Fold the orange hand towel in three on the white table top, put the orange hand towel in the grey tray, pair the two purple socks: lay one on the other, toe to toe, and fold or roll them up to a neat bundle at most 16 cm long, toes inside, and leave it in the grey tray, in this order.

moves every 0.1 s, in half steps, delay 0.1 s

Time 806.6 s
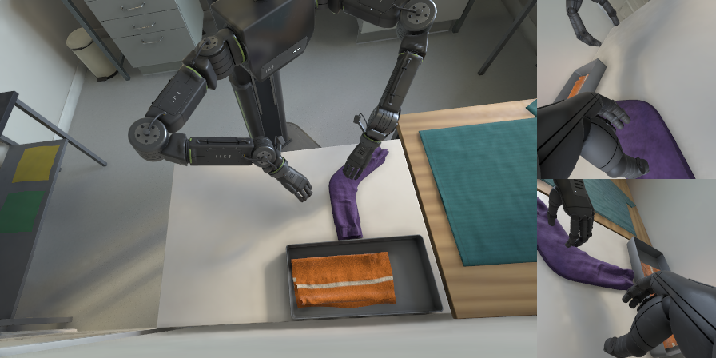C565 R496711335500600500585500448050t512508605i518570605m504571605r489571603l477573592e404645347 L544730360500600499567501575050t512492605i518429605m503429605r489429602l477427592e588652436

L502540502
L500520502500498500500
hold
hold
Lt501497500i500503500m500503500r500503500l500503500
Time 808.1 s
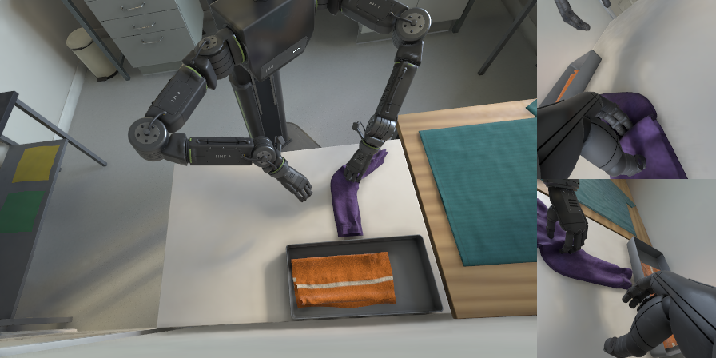C565 R496711335500600500585500448050t512508605i518570605m504571605r489571603l477573592e404645347 L545738359500600499565501576034t512487605i517441605m503440605r489443602l476441592e586657435

Lt501494500i500505500m500505500r500506500l500506500
Lt500494500i500505500m500505500r500506500l501506500
Lt500493500i500505500m500505500r500506500l501506500
Lt500493500i500505500m500505500r500506500l500506500
Lt500493500i500505500m500505500r500506500l500506500
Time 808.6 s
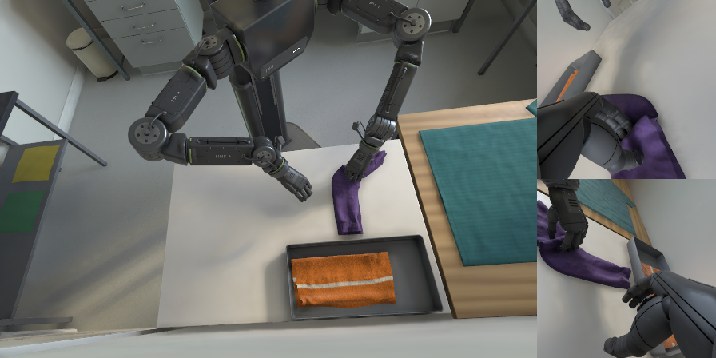C565 R496711335500600500585500448050t512508605i518570605m504571605r489571603l477573592e404645347 L545738359500600499565501576020t512481605i517448605m503448605r489452603l477450592e586657435

Lt501492499i500505500m500505500r500506499l500506500
Lt501492499i500506500m500505500r500506499l500506500
Lt501492500i500506500m500505500r500505500l500505500
Li500506499m500505500
Lt500498499i500507498m500505500
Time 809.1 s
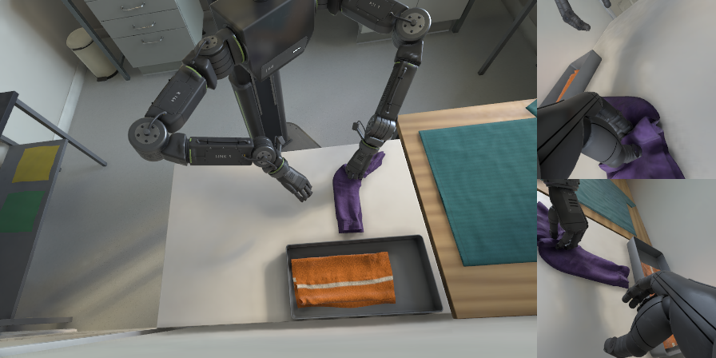C565 R496711335500600500585500448050t512508605i518570605m504571605r489571603l477573592e404645347 L545738359500600499565501576008t512475605i518455606m503455606r489460603l476459592e586657435

Li500507498m500506500
Lm500506499
Lt501487498i499503499m500501499
Lt502479495i499506498m501502498
Lt503474492i499508496m501503497
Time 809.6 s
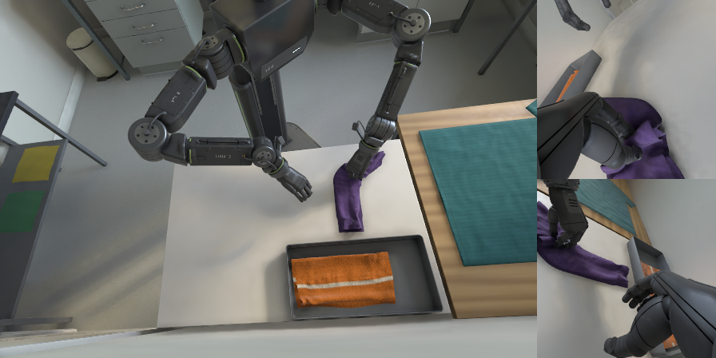C565 R496711335500600500585500448050t512508605i518570605m504571605r489571603l477573592e404645347 L545738359500600499565501576005t512476605i518459605m503458605r489461603l477460592e586657435

Lt503475491i499510495m501505497
Li499511495
L500504504i499511496
L500492502
L498476500
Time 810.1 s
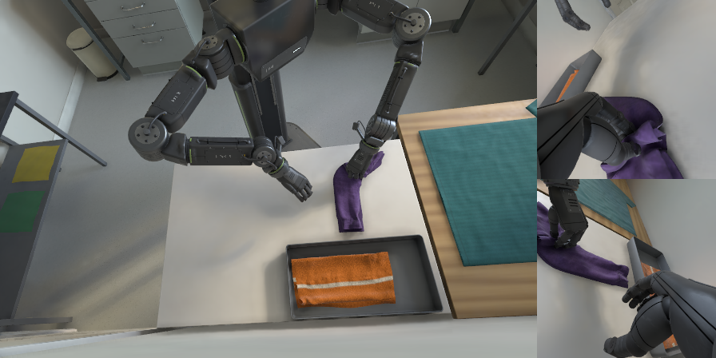C565 R496711335500600500585500448050t512508605i518570605m504571605r489571603l477573592e404645347 L545738359500600499565501576003t512473605i520458606m504457605r489460603l477460592e586656435

L496446494t502476492
R500498502 L492422490m500507497
L492414488e504450498
L492424490i497511495m500508497e502456498
L496450494t503475491e500470498
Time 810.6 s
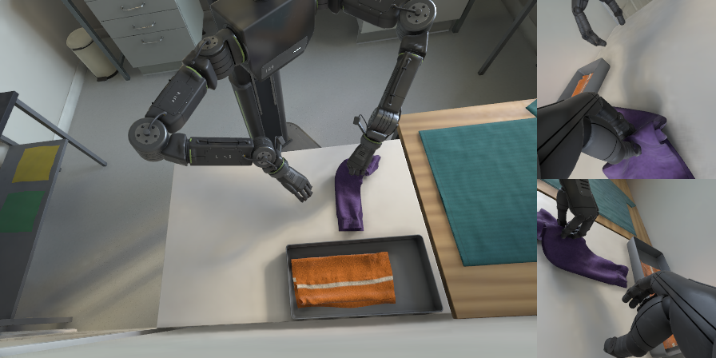C565 R496711335500600500585500448050t512508605i518570605m504571605r489571603l477573592e404645347 L544726357500600499565501576003t512473606i520458605m503457606r489460603l477460592e587650435

hold
hold
Lm501509496
Lt502475491
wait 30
L506486502498494502500
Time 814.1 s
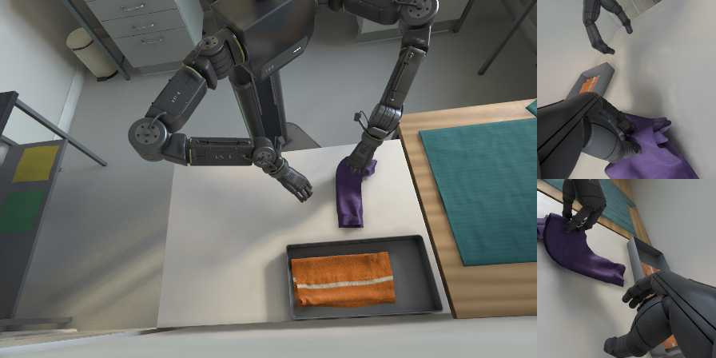C565 R496711335500600500585500448050t512508605i518570605m504571605r489571603l477573592e404645347 L544721356500600499565501576002t512473606i521458605m503457607r489461603l477460592e587646435

L514472502498486506500
L524454503496476510500
L532440503496468514500
L538430503495462516500
L540424503495458516500e515442534
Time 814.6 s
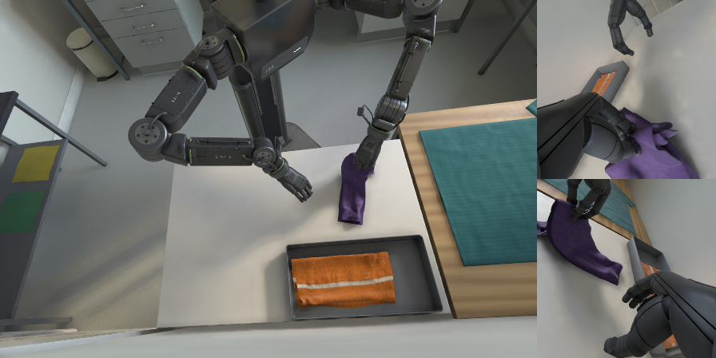C565 R496711335500600500585500448050t512508605i518570605m504571605r489571603l477573592e404645347 L548713356494600497553506584002t512473606i521458605m503457607r489461603l477460592e589641438

L540422503495458518500i495511495e511434536
L542422503495458518500e505432532
L544424503495458518500i496512495e505440536
L546424507495458516500i500513495e509454542
L556428516495458516500t505475491e514468552
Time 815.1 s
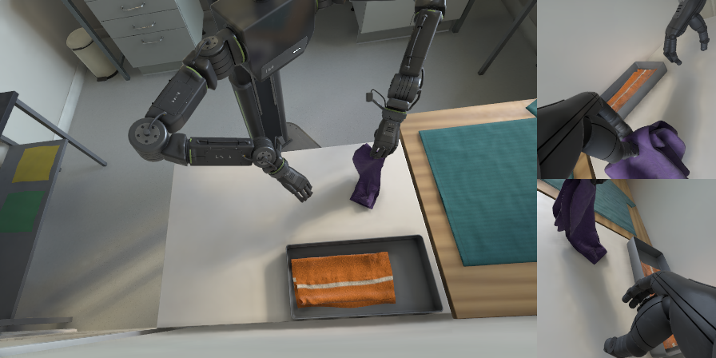C565 R496711335500600500585500448050t512508605i518570605m504571605r489571603l477573592e404645347 L556697356483598490523514596003t509473606i514457605m503457607r489461603l477460592e592628446

L569434526495458516500e524486571
L587442539495458516500e529502585
L598448549495458516500e529508595
L606450555495460516500e523506595
L608450557495460516500e515502591
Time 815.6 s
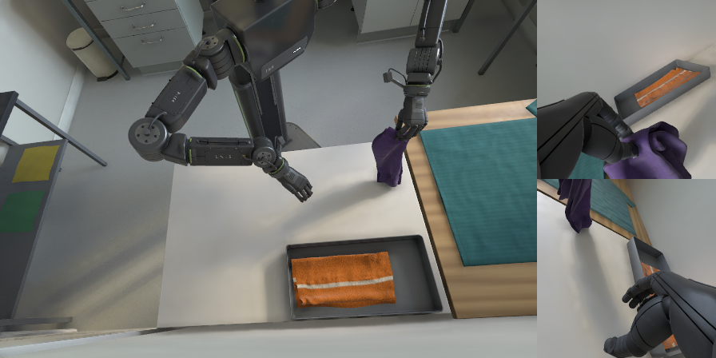C565 R496711335500600500585500448050t512508605i518570605m504571605r489571603l477573592e404645347 L573684362476595480491518598002t508473606i514458605m503457607r489461603l477460592e596624462

L608452557495460516500
L608452555495460516500
L606452555495460516500
L602454553496462514500
L587462547496468512500e498504548
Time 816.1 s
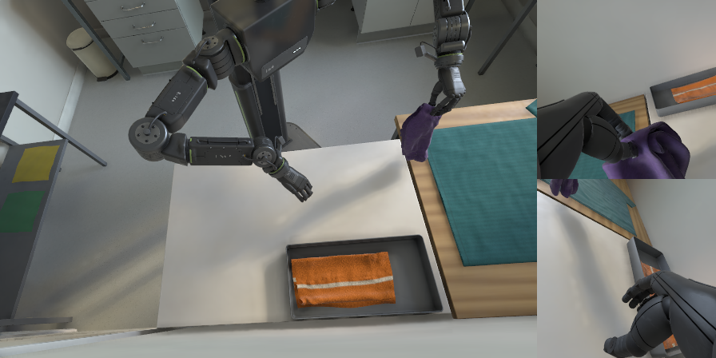C565 R497711335500600500585500448050t512508605i518570605m504571605r489571603l477573592e404645347 L596674374473591469461519590002t508473605i514458605m503457607r489460603l477460592e599626481

L565470534498474508500
L537482521
L516492511500492502500
L504496504
hold
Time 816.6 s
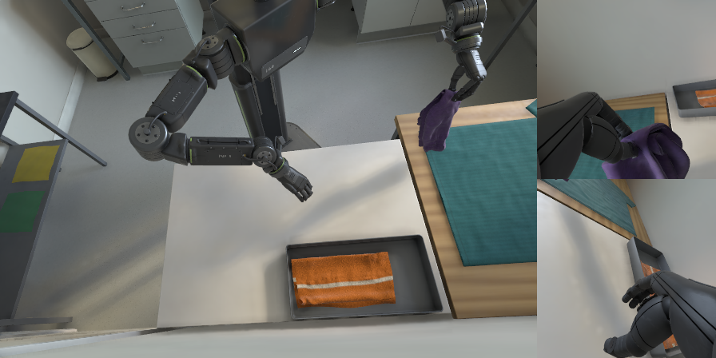C565 R497711335500600500585500448050t512508605i518570605m504571605r489571603l477573592e404645347 L607669379473589464447517583002t508473605i514458605m503457607r489460603l477460592e598626489

hold
hold
hold
L496500500
hold
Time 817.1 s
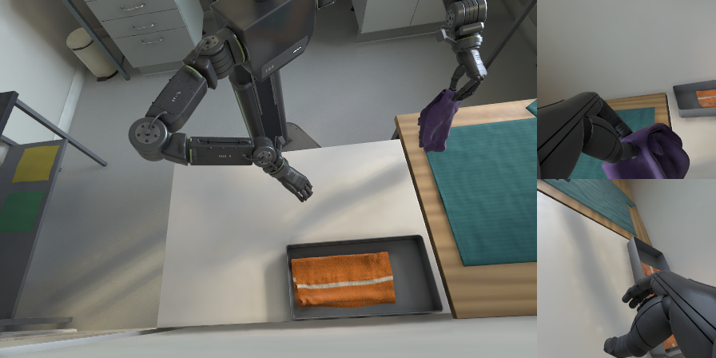C565 R497711335500600500585500448050t512508605i518570605m504571605r489571603l477573592e404645347 L608669379473589464447517583002t508473605i514458605m503457607r489460603l477460592e598626489

hold
hold
hold
hold
hold
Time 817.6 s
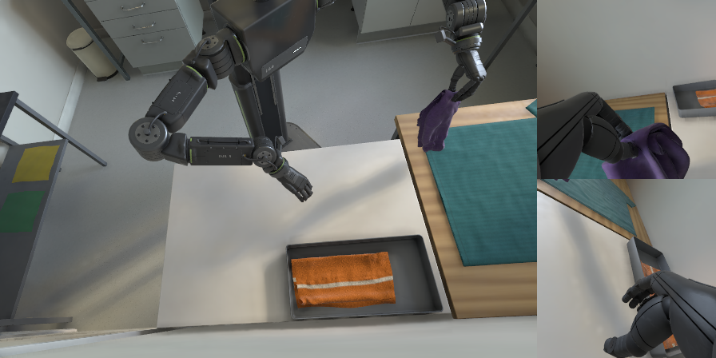C565 R497711335500600500585500448050t512508605i518570605m504571605r489571603l477573592e404645347 L607669379473589464447517583002t508473605i514458605m503457607r489460603l477460592e598626489

B501500499
B505500491
B512501478
B521502463
B529502450
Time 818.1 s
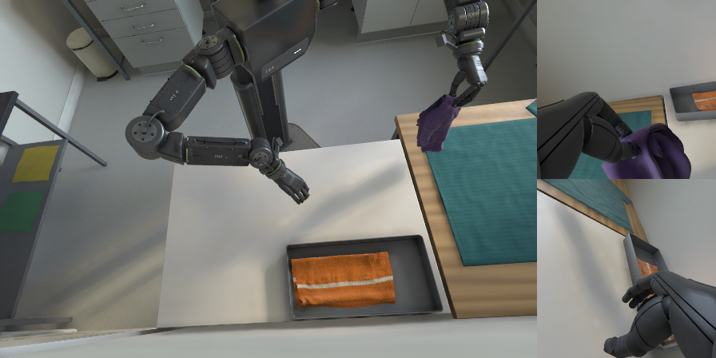C565 R493711332500600499583499444050t512508605i518570605m504571605r489571603l477573592e402645347 L606669371471589465451518585002t508473605i514458605m503457607r489460603l477460592e601626483

B535502439
B539502431
B542502427
B543501426
B541501429
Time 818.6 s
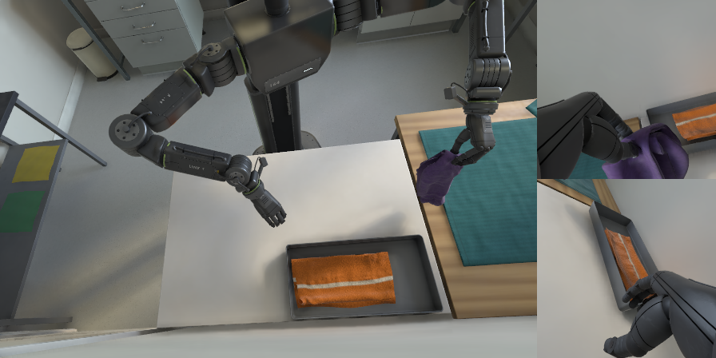C565 R474711315500600500567500426050t512508605i518570605m504571605r489571603l477573592e390645351 L593669326464589473472517595002t508473606i514458605m503457607r489460603l477460592e614626439

B537501434
B532502442
B526502454
B519501467
B510500482
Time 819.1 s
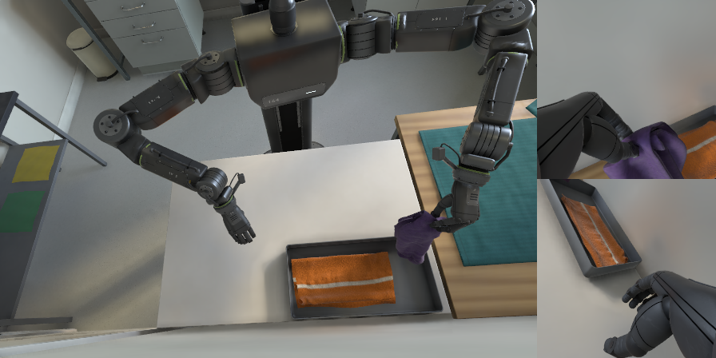C565 R453711303500600500549500413050t512508605i518570605m504571605r489571603l477573592e377645359 L571669288459589482494517598002t509473606i514458605m503457607r489461603l477460592e616626389

hold
hold
hold
hold
hold
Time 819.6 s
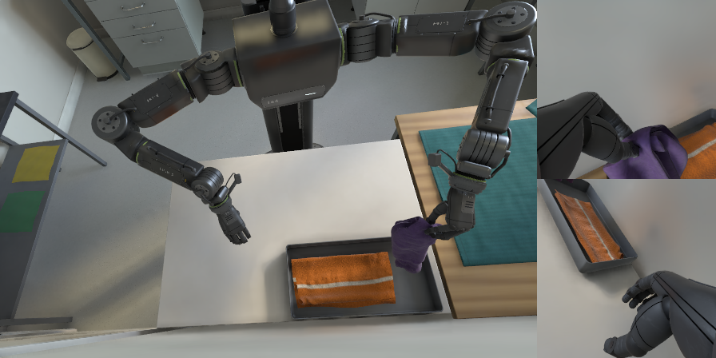C565 R452711304500600499549499413050t512508605i518570605m504571605r489571603l477573592e377645359 L569669287458589482495518598002t509473606i514458605m503457607r489461603l477460592e616626387

hold
hold
hold
hold
L500498502
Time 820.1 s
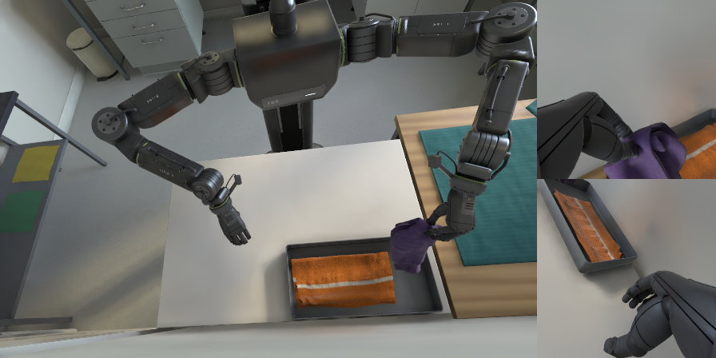C565 R452711303500600500549500413050t512508605i518570605m504571605r489571603l477573592e377645359 L569669286458589482495517598002t509473606i514458605m503457607r489461603l477460592e616626386

hold
hold
hold
hold
hold
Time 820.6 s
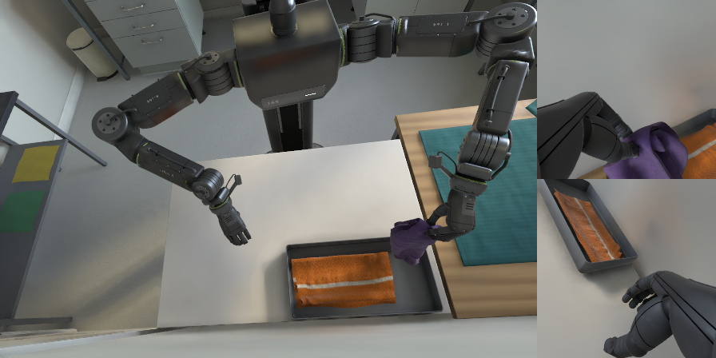C565 R452711303500600500549500413050t512508605i518570605m504571605r489571603l477573592e377645359 L569669286458589482495517598002t509473606i514458605m503457607r489461603l477460592e616626386

hold
hold
hold
hold
hold
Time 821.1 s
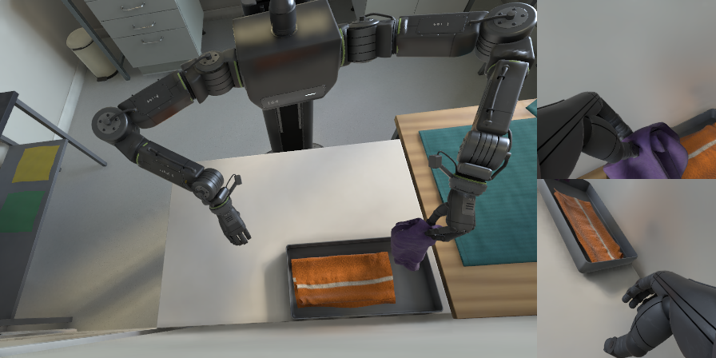C565 R452711303500600500549500413050t512508605i518570605m504571605r489571603l477573592e377645359 L570669286458589482495517598002t509473606i514458605m503457607r489461603l477460592e616626386

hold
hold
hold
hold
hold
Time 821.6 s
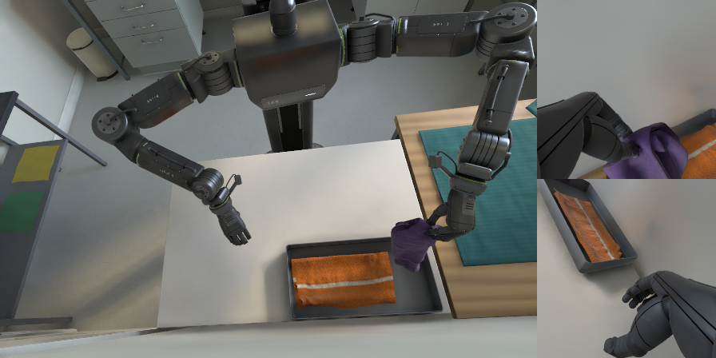C565 R452711303500600500549500413050t512508605i518570605m504571605r489571603l477573592e377645359 L570669286458589482495517598002t509473606i514458605m503457607r489461603l477460592e616626386

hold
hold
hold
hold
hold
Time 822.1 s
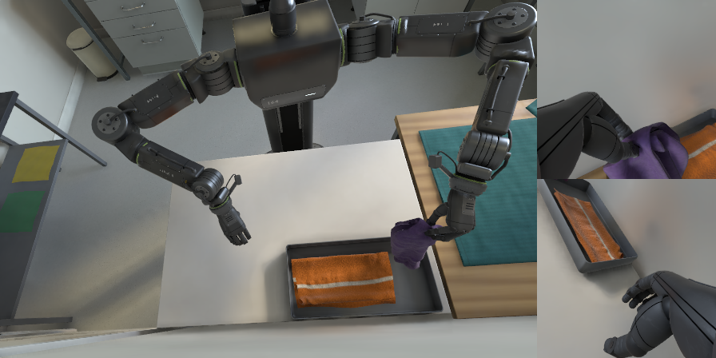C565 R452711303500600500549500413050t512508605i518570605m504571605r489571603l477573592e377645359 L570669286458589482495517598002t509473606i514458605m503457607r489461603l477460592e616626386

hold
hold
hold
L500514496504500500500
L500532490508500500500
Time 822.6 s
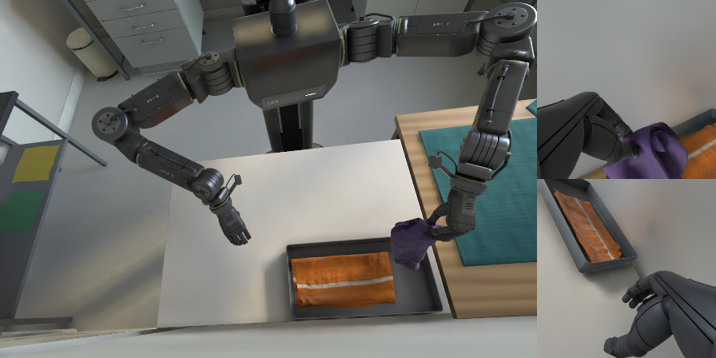C565 R452711303500600500549500413050t512508605i518570605m504571605r489571603l477573592e377645359 L570669286458589482495517598002t509473606i514458605m503457607r489461603l477460592e616626386

L501554478512500500500
L501570466514500500500
L503580454514500500500
L506584446510500500500
L506582438506500500500
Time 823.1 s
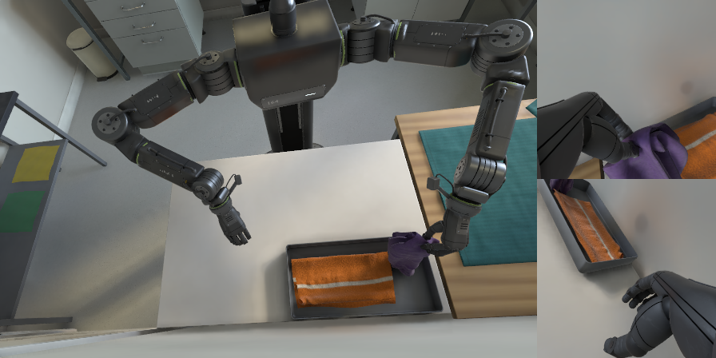C565 R452711303500600500549500413050t512508605i518570605m504571605r489571603l477573592e377645359 L570682280458590491495508600002t509473606i514458605m503457607r489461603l477460592e613629378

L508582434e458550429
L508582432
L508582430496498498500
L508582432492498496500
L508580434488498494500
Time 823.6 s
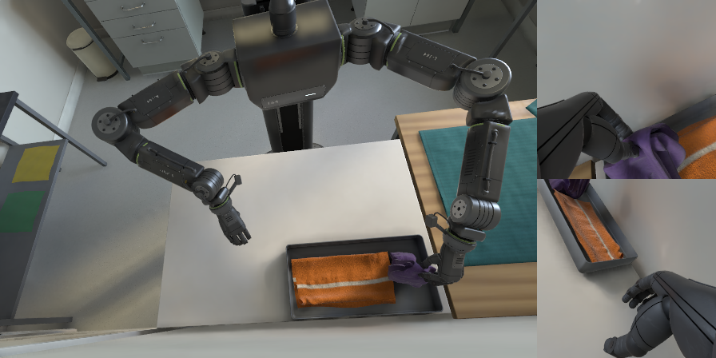C565 R452711303500600500549500413050t512508605i518570605m504571605r489571603l477573592e377645359 L572700265458590492495506600002t509473606i514459605m503458607r489461603l477460592e605641364

L508576450488500492500
L507570470486500492500
L506560506486502488500
L505548538486502486500
L502540564489504482500e531460523
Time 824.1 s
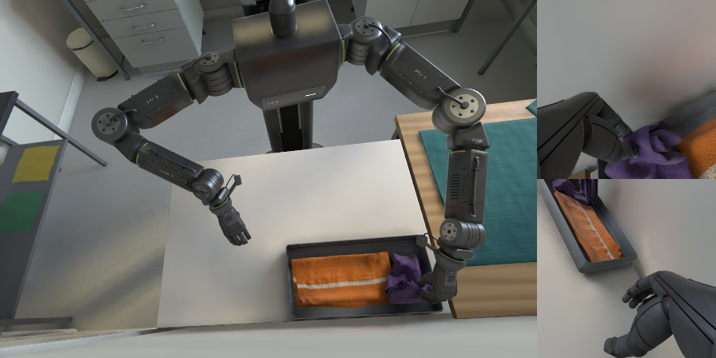C565 R452711303500600500549500413050t512508605i518570605m504571605r489571603l477573592e377645359 L573716258464592485497515599002t509473606i514459605m503458607r489461603l477460592e597655357

Re502498494 L494534574491506482500e516422507
L494532574493508484500
L498528566494508486500e481420481
L504528560496504486500e498460500
L504532560497502484500e517496517
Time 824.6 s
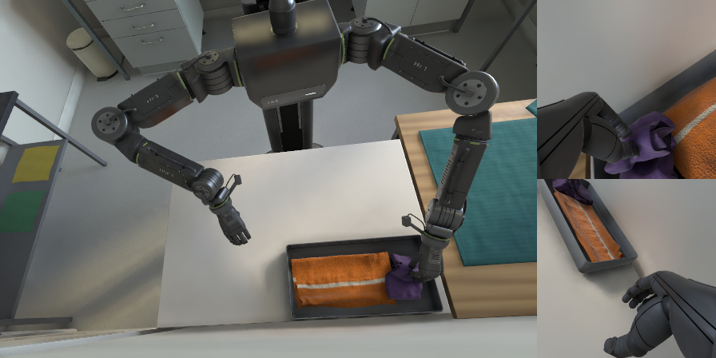C565 R451711303500600500549500413050t512508605i518570605m504571605r489571603l477573592e377644359 L573723271474594480504522597002t509473606i514458605m503458607r489461603l477460592e598640357

L504534560497504482500e523510521
L502530552497504484500e519510519
L501522540496502488500e514510512
L499512524498502492500
hold
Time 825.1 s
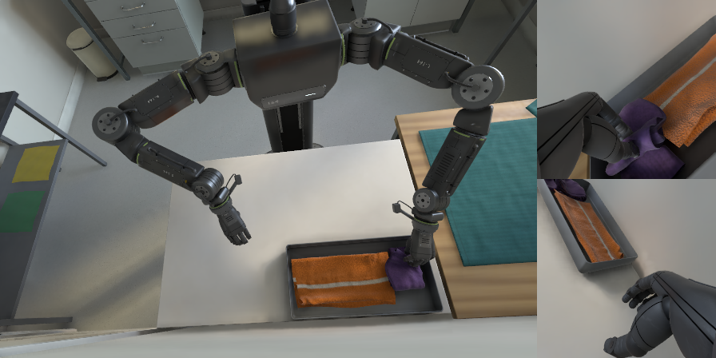C565 R452711303500600500549500413050t512508605i518570605m504571605r489571603l477573592e377645359 L574729281484596477508524597002t510473606i514458605m503458607r489461603l477460592e602639361

hold
hold
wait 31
L499500518
L499502532
L499502530
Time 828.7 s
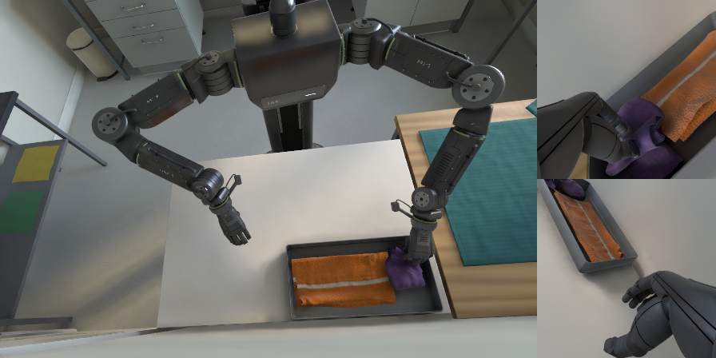C565 R452711303500600500549500413050t512508605i518570605m504571605r489571603l477573592e377645359 L574730282485596477509524597002t510473606i514458605m503458607r489461603l477460592e603639362

hold
hold
hold
hold
hold
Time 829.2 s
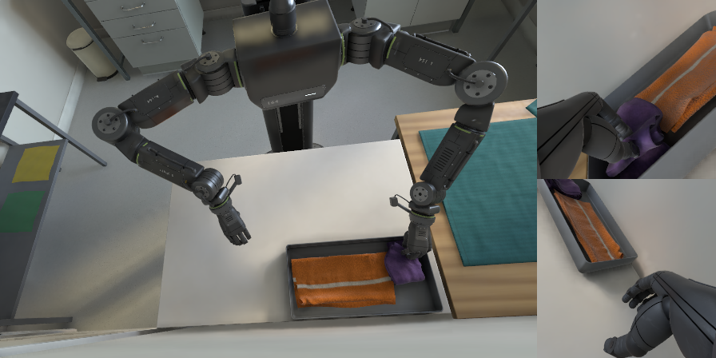C565 R452711303500600500549500413050t512508605i518570605m504571605r489571603l477573592e377645359 L573730286485596477509524597002t510473606i514458605m503458607r489461603l477460592e604639364

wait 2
Lt505477492i502510496m500506496r500499500l500499500
Lt504489496i503500499m500496498r500494499l498492501
Lt503504499i503486501m500486499r499480501l499484501
Lt502510499i502483500m501483499r500483500l500480500
Lt502512499i501483499m501485499
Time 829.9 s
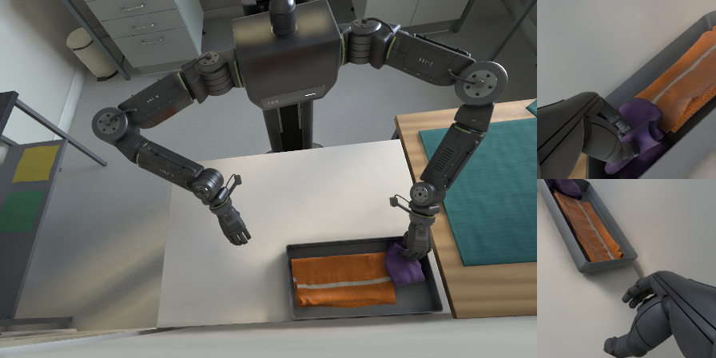C565 R452711303500600500549500413050t512508605i518570605m504571605r489571603l477573592e377645359 L573730286485596477509524597007t511472605i517454606m503452606r489454603l475452593e604639364

Lt501508499i500491499m500493499r501493499l501493499
Lt500502500i500497500m500498500l501497499
Li500501500
L500492504498504502500t500505500i500496500m500495500r500493500l501493500
L500480504498510504500t500511500i500490500m500490500r500489500l500488500
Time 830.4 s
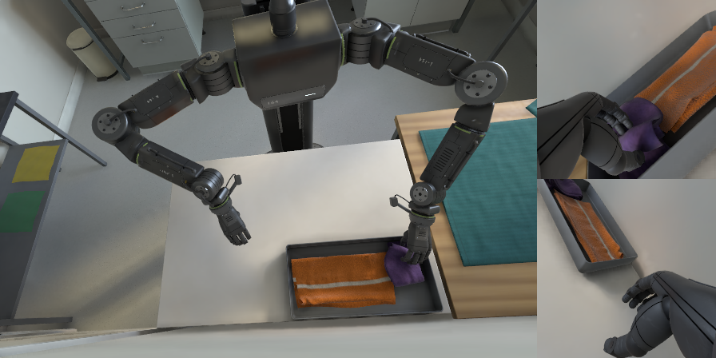C565 R452711303500600500549500413050t512508605i518570605m504571605r489571603l477573592e377645359 L573730286485596477509524597031t513482604i518439605m503439605r489439602l477438592e604639364

L500464506496518508500t500514500i500486500m500487500r500487500l500487499
L500446512494526512500r500490500
L501436530492530512500
L500434556492530512500m500498500
L495440582494528512500
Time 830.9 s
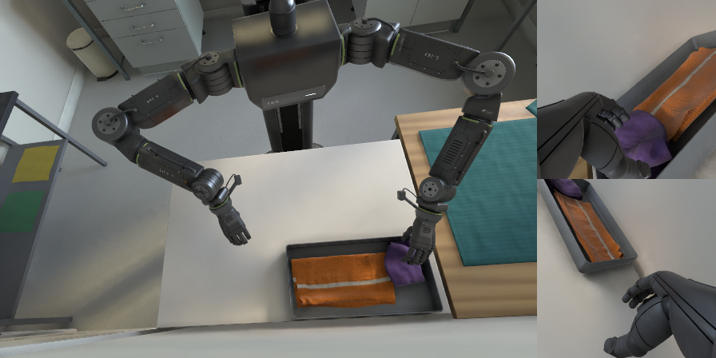C565 R452711303500600500549500413050t512508605i518570605m504571605r489571603l477573592e377645359 L573723288477594477520528594059t513496604i518425605m503425605r489424603l477423591e612642373

L491446604494524510500
L486450618496522510500
L484454622496520510500
L482460611498520508500
L485466590498516506500
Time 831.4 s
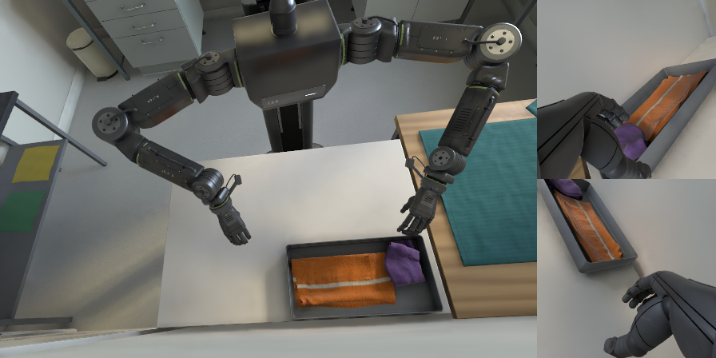C565 R452711303500600500549500413050t512508605i518570605m504571605r489571603l477573592e377645359 L571711308466592478534534588060t513497604i518424605m503424605r489424602l477423591e622644397

L490476562500512504500
L493486534500506504500
hold
hold
hold
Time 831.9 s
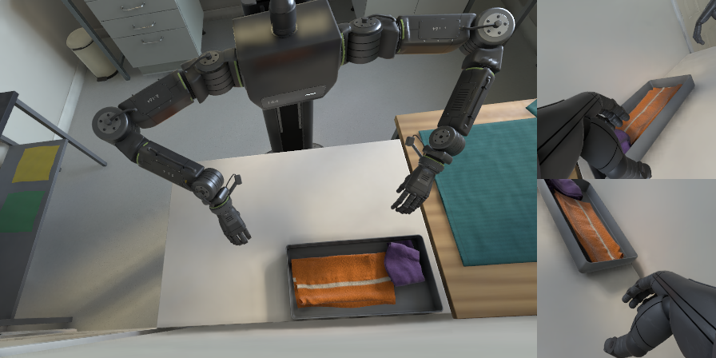C565 R452711303500600500549500413050t512508605i518570605m504571605r489571603l477573592e377645359 L569707321462590479540536584060t513497604i518424605m503424605r489424602l477423591e624646410

hold
hold
hold
hold
hold
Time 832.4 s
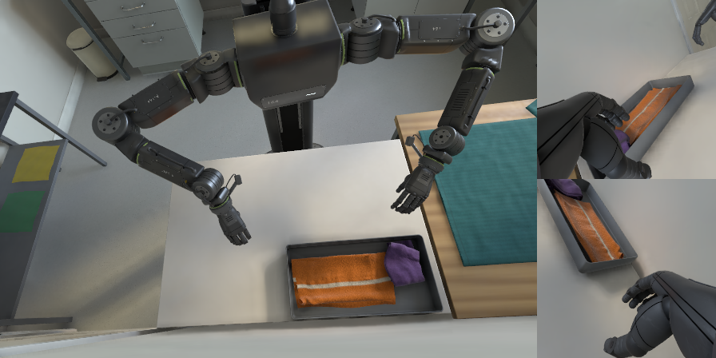C565 R452711303500600500549500413050t512508605i518570605m504571605r489571603l477573592e377645359 L569707321462590479540536584060t513497604i518424605m503424605r489424602l477423591e624646410

hold
hold
hold
hold
hold
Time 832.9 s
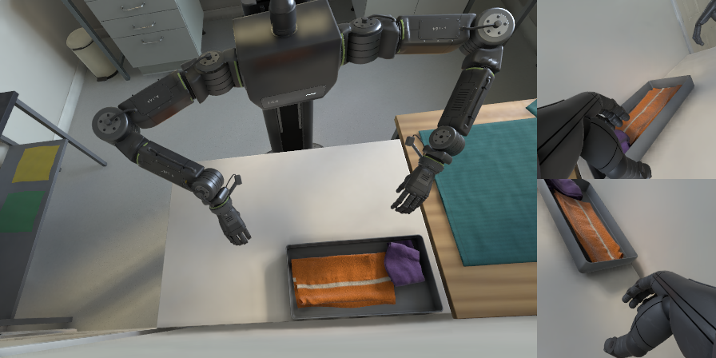C565 R452711303500600500549500413050t512508605i518570605m504571605r489571603l477573592e377645359 L569707321462590480540536584060t513497604i518424605m503424605r489424602l477423591e624646410

done
